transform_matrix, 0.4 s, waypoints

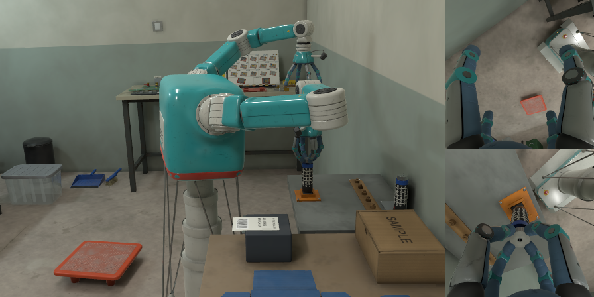R 319 -227 130, 0 0 -100, -6 100 0, 23, tips 0 -18 122, 18 0 122, 0 18 122, -18 0 122. L 489 275 295, 0 0 -100, 0 -100 0, 126, tips 0 73 123, 73 0 123, 0 -73 123, -73 0 123. Base. Camera -206 -1588 583, 18 95 -28, 98 -19 -4
right matrix: -0.998 -0.056 -0.003 0.319 -0.056 0.998 -0.005 -0.227 0.003 -0.005 -1.000 0.130; gripper: 0.023; thumb: 0.000 -0.018 0.122; index: 0.018 0.000 0.122; middle: 0.000 0.018 0.122; ring: -0.018 0.000 0.122
left matrix: 1.000 0.001 -0.001 0.489 0.001 -1.000 -0.002 0.275 -0.001 0.002 -1.000 0.295; gripper: 0.126; thumb: 0.000 0.073 0.123; index: 0.073 0.000 0.123; middle: 0.000 -0.073 0.123; ring: -0.073 0.000 0.123
base: 0.000 0.000 0.000

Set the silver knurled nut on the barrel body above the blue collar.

right matrix: -0.995 -0.102 -0.004 0.319 -0.102 0.995 -0.005 -0.226 0.004 -0.005 -1.000 0.129; gripper: 0.022; index: 0.018 0.000 0.123; middle: 0.000 0.019 0.122
left matrix: 1.000 0.000 -0.001 0.490 0.000 -1.000 -0.001 0.275 -0.001 0.001 -1.000 0.295
